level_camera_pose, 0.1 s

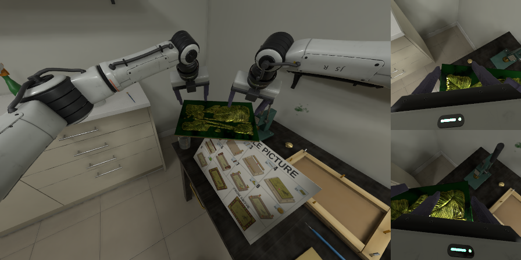R 197 280 467, 8 85 52, 92 13 -36, 100. L -10 279 536, 7 85 53, 99 -13 8, 100. Base. Camera 593, 0 65 76, 100 0 0
R549570367508585552592513464100 L498570384507585553599487508100 B500500500

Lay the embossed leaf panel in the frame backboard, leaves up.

R545569367503585553593517466096 L502569382511585552598483507096 B499500487
